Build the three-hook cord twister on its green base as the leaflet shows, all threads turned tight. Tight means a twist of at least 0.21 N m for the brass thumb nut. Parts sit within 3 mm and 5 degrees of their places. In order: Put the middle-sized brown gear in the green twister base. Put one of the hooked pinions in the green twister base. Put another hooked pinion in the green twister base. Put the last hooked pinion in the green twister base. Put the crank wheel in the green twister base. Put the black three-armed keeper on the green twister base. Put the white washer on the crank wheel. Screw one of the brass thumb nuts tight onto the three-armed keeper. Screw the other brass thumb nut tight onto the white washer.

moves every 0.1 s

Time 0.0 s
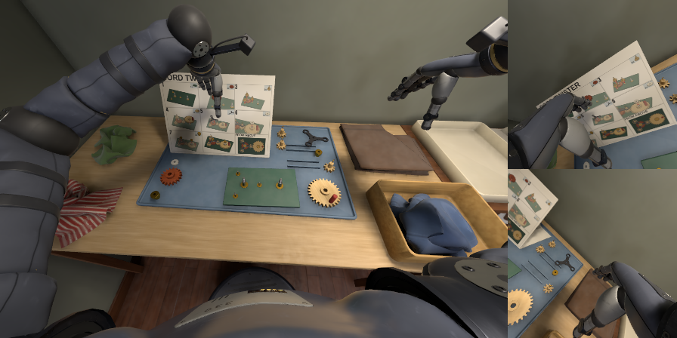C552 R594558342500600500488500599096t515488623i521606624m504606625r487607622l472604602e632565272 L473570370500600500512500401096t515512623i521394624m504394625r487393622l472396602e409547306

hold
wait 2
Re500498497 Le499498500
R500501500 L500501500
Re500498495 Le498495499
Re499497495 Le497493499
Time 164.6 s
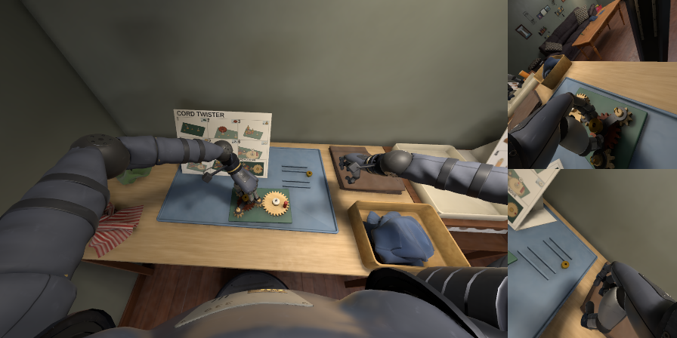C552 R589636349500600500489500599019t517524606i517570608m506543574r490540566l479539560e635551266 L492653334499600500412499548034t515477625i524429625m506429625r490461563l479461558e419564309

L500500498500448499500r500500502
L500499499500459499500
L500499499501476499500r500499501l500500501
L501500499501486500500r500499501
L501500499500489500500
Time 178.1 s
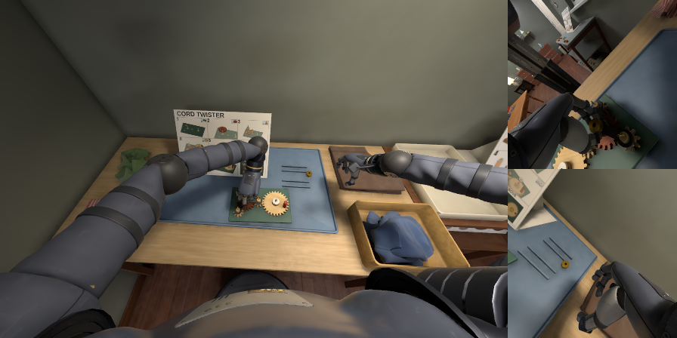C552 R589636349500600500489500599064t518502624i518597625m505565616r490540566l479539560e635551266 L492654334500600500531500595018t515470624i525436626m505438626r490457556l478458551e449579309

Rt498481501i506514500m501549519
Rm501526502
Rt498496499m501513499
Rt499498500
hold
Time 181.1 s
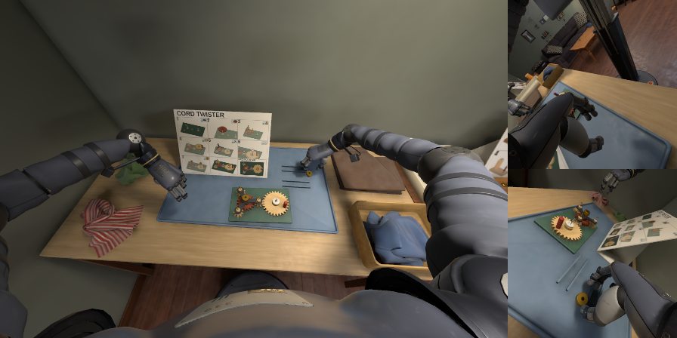C552 R568655371500600500400500497039t515520624i524574626m506573625r490540566l478539560e605571307 L428635328500600500416500555038t515479624i524427626m506426625r490459566l479461560e377568277

R501507501
R501515502
R500518502
R500518501
R500513500
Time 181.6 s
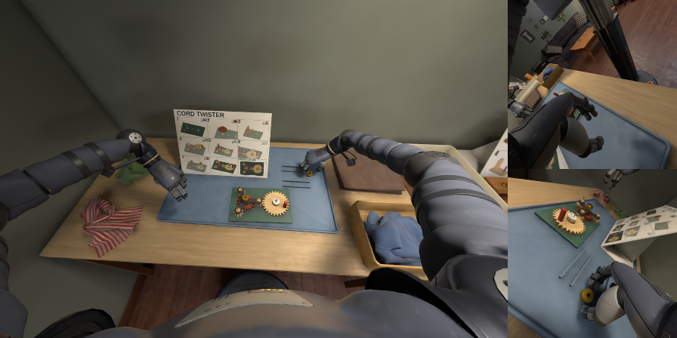C552 R568663371500600499400500497039t515520624i524574626m506573625r490540566l478539560e600576308 L428635328500600500416500555038t515479624i524427626m506426625r490459566l479461560e377568277

R500508499
R501504500
hold
hold
hold
Rt500505500i500494500m500495500
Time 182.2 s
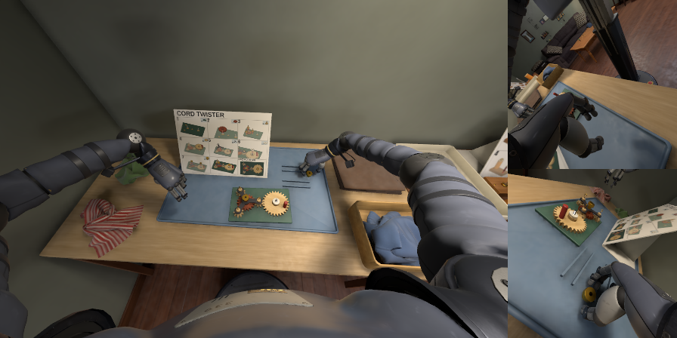C552 R568664372500600500400500497038t515520624i524574626m506573625r490540566l478539560e599578308 L428635328500600500416500555038t515479624i524427626m506426625r490459566l479461560e377568277

hold
Rt500505500i500494500m500495500
Rt500504500i500494500m500495500
Rt500504500i500494500m500495500
Rt500504500i500493500m500495500
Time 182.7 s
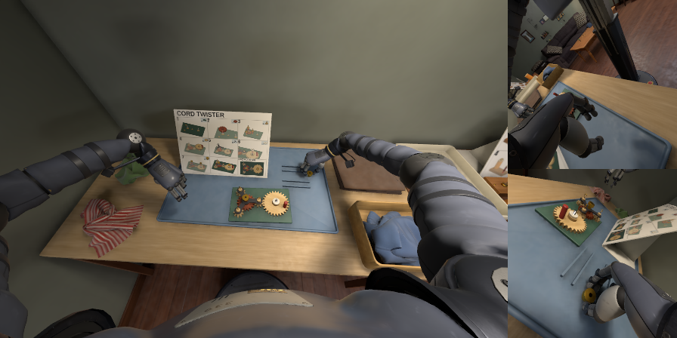C552 R568664372500600500400500497023t515527625i524565626m506565625r490540566l478539560e599578308 L428635328500600500416500555038t515479624i524427626m506426625r490459566l479461560e377568277

Rt500499500i500499499m500495500
Rt500504499i499496499m500499500
Rt501511497i499494498m500497498r500500498l501500498
Rt501518495i499491498m500495497r500500497
R500495500t501514497i499493498m500496498l501500497
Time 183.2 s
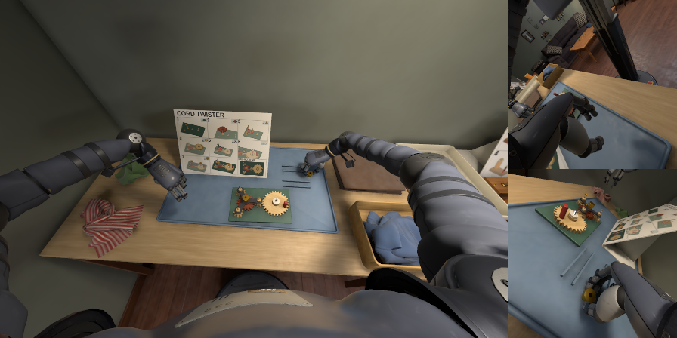C552 R568664372500600500400500497021t515528624i524563626m507563625r490540564l479539558e599578308 L428635328500600500416500555038t515479624i524427626m506426625r490459566l479461560e377568277

R500485500i499492498m500495498r500500497
R499475499r500500497l501500497
R499467498500499500500r500500497
R496465495500494500500t502514496m499494498r500500497l500500498e512478499
R490468491500486500500t502516495i498491497r500500497l500500498e505480503
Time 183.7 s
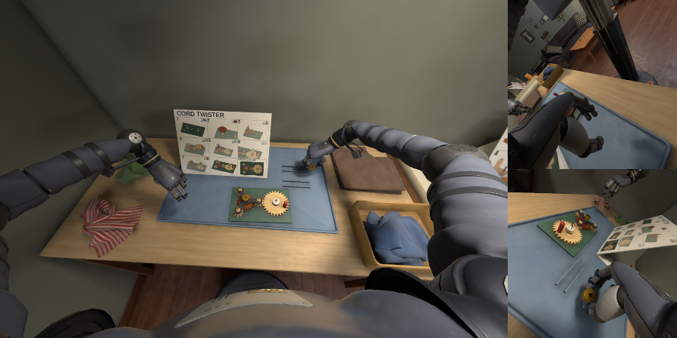C552 R566649370500600500400500490020t515528624i525563626m506563625r490540560l479540554e606570307 L428635328500600500416500555038t515479624i524427626m506426625r490459566l479461560e377568277

R480475483500475500500t502518495i498490497m499493498l500500498e498487506
R472485475500464500500m500493497r500501498l500501498e489493511
R467493471499458500500e481497514
R465497469499455500500r500501499l500501499e476499517
R465499468499454500500e475499516
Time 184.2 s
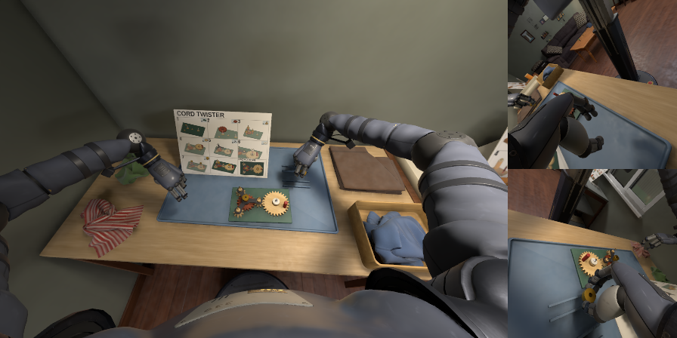C552 R550643356500600500433500426020t515528624i525563626m506563625r490541557l478541552e600565312 L428635328500600500416500555038t515479624i524427626m506426625r490459566l479461560e377568277

R465500468500454500500r499501499l500501499e473499517
R465500468499454500500e470499516
R465500468499454500500e468498515
R465500469500456500500r500501499e469498513
R467500470500458500500e468498512
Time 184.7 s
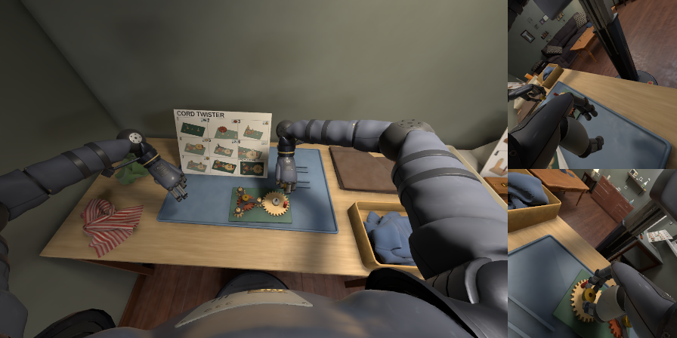C552 R531643338500600501513501401020t515528624i525563626m506563625r490542556l478542551e584564320 L428636328500600500416500555038t515479624i524427626m506426625r490459566l479461560e377568277

R473499475499465500500e470499510
R482499482499475499500e479498506
R490500490500486500500
R496500496500494500500
hold
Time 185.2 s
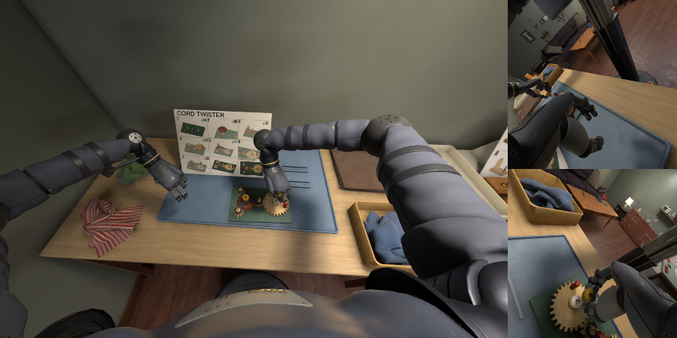C552 R524643332500600500545500411020t515528624i525563626m506563625r490542556l478542551e574564323 L428635328500600500416500555038t515479624i524427626m506426625r490459566l479461560e377568277

hold
hold
hold
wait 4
R499508501
R498515501501500499500
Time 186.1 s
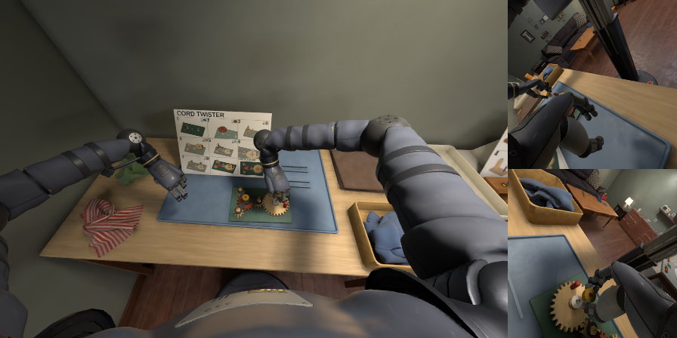C552 R524644332500600500545500411020t515528624i525563626m506563625r490542556l478542551e573565323 L428635328500600500416500555038t515479624i524427626m506426625r490459566l479461560e377568277

R498515501
R499512501
R500509500
R500505500
R500502500
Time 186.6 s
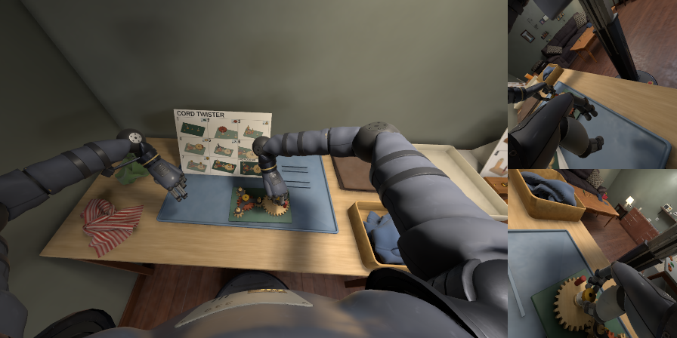C552 R523650332501600501545500411020t515528624i525563626m506563625r490542556l478542551e571568323 L428635328500600500416500555038t515479624i524427626m506426625r490459566l479461560e377568277

R500501500
hold
Rt503517495i497489497r500501500
hold
R500503500
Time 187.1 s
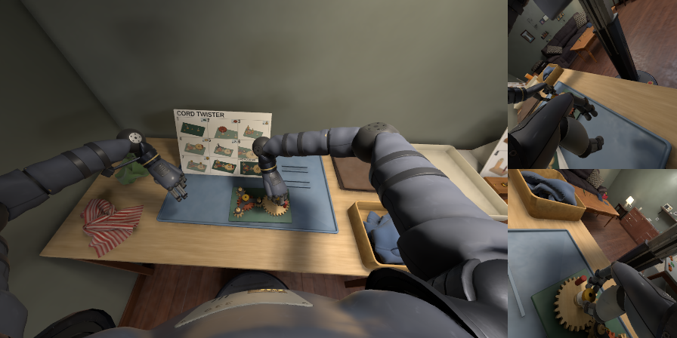C552 R523651332501600501545500411020t516528624i524563626m506563625r490543556l478542551e571568323 L428635328500600500416500555038t515479624i524427626m506426625r490459566l479461560e377568277

R500506500
hold
hold
R500501501500505500500t501519494i498488496
R500501501500512500500t501521493i498487495m500492497
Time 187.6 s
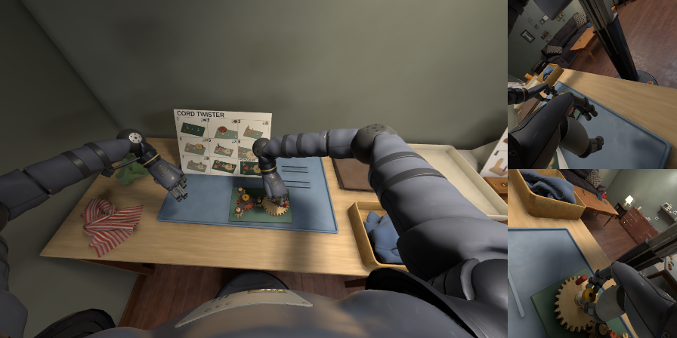C552 R523652332501600500542500409020t516529624i524563626m506563625r490543556l478542551e571570323 L428635328500600500416500555038t515479624i524427626m506426625r490459566l479461560e377568277

R500501501501520500500t502521493e510500498
R500501501501529501500
R500501501500542501500
R500501501500552501500i498486496e539503486
R500501501500556502500
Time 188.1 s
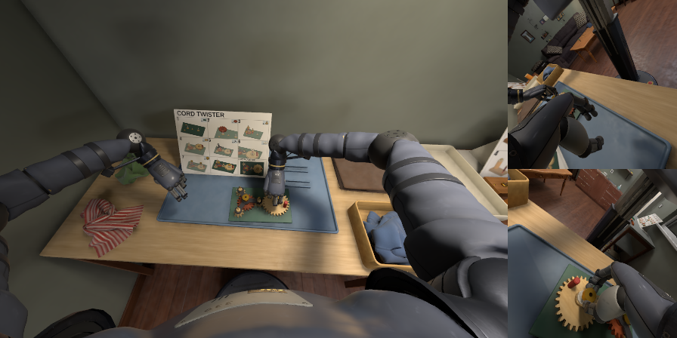C552 R523652332501600501478501402020t515529624i524564626m507563625r490543556l478542551e583571319 L429635328500600500416500555038t515479624i524427626m506426625r490459566l479461560e377568277

R500501501500557502500e547500478
R500501501500558501500
R500501501500556500500
R500501501500548501500e531492480
R500501501501540501500
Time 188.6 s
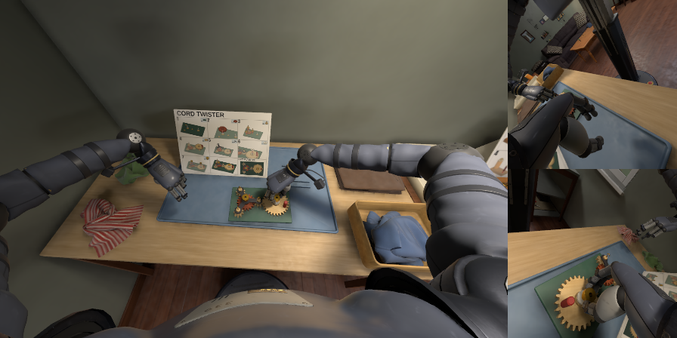C552 R523652333501600500405500469020t516529624i524563626m507563625r490543556l478542551e605569307 L428635328500600500416500555038t515479624i524427626m506426625r490459566l479461560e377568277

R500501501501537500500e513482494
R500501501501532500500
R501501501500527500500
R500501500500524500500e509507490
R500501500500524500500e513525481
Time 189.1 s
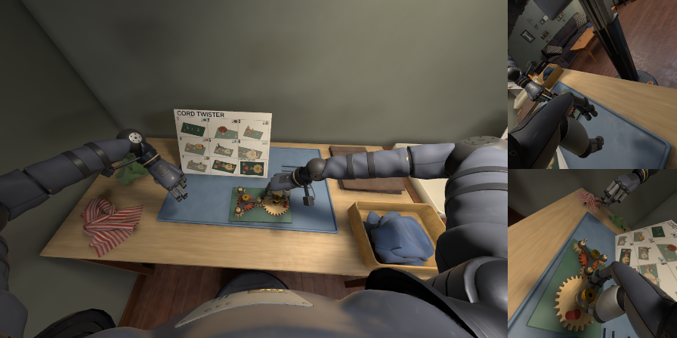C552 R524652332501600500403501526020t516528624i524563626m507563625r490543556l478542551e611564304 L429635328500600500416500555038t515479624i524427626m506426625r490459566l479461560e377568277

R500501500500526500500e513532477
R501501500500530500500
R501501500500535500500
R500501500500538499500
R500501500500546499500
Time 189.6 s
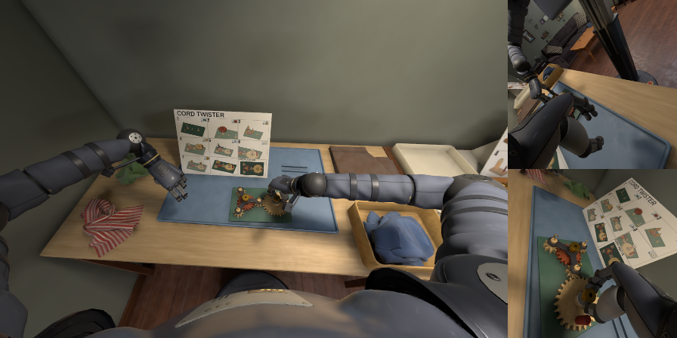C552 R524652332500600499435501576020t515528624i524562626m507563625r490543556l478542551e614580294 L429635328500600500416500555038t515479624i524427626m506426625r490459566l479461560e377568277

R500501500501553500500e477539498
R500501500501557500500
R500501500500558499500e456540508
R500501500499558499500e450533513
R499501500499555499500
